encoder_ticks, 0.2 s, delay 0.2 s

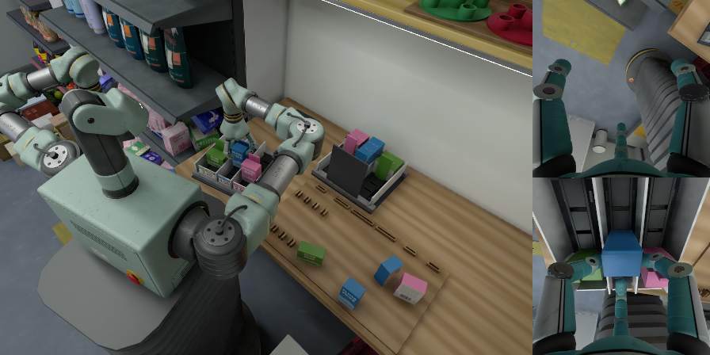R joints 89 6 -89 89 -128 112 -12, 477 48 110, 0 -1 -100, -53 -85 1, 45, tips 0 -34 147, 31 18 146, -19 11 143. L joints 110 89 -87 136 -122 134 -47, 272 401 205, 0 0 -100, 68 -74 0, 142, tips 0 82 147, 71 -41 147, -71 -41 147. Torso joints 382. Base. Camera -200 -450 929, 57 32 -75, 50 -87 1
3064,2114,1041,3056,593,3325,1915,45,0,-34,147,31,18,146,-19,11,143,3302,3062,1058,3597,657,3567,1509,142,0,82,147,71,-41,147,-71,-41,147,382,0,0,2048

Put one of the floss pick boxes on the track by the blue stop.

3055,2114,1043,3056,583,3325,1915,29,0,-24,144,21,6,142,-18,10,143,3302,3061,1059,3596,657,3569,1508,142,0,82,147,71,-41,147,-71,-41,147,381,0,0,2048
